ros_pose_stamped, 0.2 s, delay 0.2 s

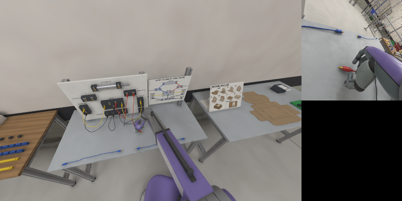R 501 401 25, 6 10 -99, -85 53 0, 12, tips 17 26 104, 17 69 105, 6 36 87, -8 32 78, -19 32 71. Base. Camera 36 190 920, 70 15 -70, 21 -98 0
pose: {position: {x: 0.5015, y: 0.4007, z: 0.0255}, orientation: {x: -0.485, y: 0.872, z: 0.030, w: 0.053}}
gripper: {position: 0.0117}
thumb: {thumb_x: 0.0172, thumb_y: 0.0260, thumb_z: 0.1041}
index: {index_x: 0.0175, index_y: 0.0693, index_z: 0.1053}
middle: {middle_x: 0.0063, middle_y: 0.0361, middle_z: 0.0866}
ring: {ring_x: -0.0085, ring_y: 0.0315, ring_z: 0.0781}
little: {little_x: -0.0186, little_y: 0.0321, little_z: 0.0707}
base: {forward: 0.0000, left: 0.0000, turn_left: 0.000}

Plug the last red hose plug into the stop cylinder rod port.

pose: {position: {x: 0.5008, y: 0.4004, z: 0.0049}, orientation: {x: -0.489, y: 0.870, z: 0.030, w: 0.053}}
thumb: {thumb_x: 0.0173, thumb_y: 0.0253, thumb_z: 0.1046}
index: {index_x: 0.0171, index_y: 0.0699, index_z: 0.1049}
middle: {middle_x: 0.0063, middle_y: 0.0361, middle_z: 0.0860}
ring: {ring_x: -0.0085, ring_y: 0.0316, ring_z: 0.0773}
little: {little_x: -0.0181, little_y: 0.0322, little_z: 0.0711}
